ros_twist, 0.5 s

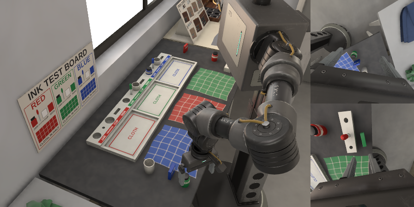R -132 -509 128, 0 1 -100, -92 40 0, 37. L 328 401 222, 0 0 -100, 94 33 0, 110. Base. Camera 535 998 1075, -8 -76 -65, -99 10 0

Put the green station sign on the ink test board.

right_twist: {linear: {x: -0.041, y: -0.043, z: -0.064}, angular: {x: -0.01, y: -0.01, z: 0.00}}
right_gripper: {position: 0.037}
left_twist: {linear: {x: 0.000, y: 0.000, z: 0.000}, angular: {x: 0.00, y: 0.00, z: 0.00}}
left_gripper: {position: 0.110}
cmd_vel: {linear: {x: 0.000, y: 0.000}, angular: {z: 0.000}}
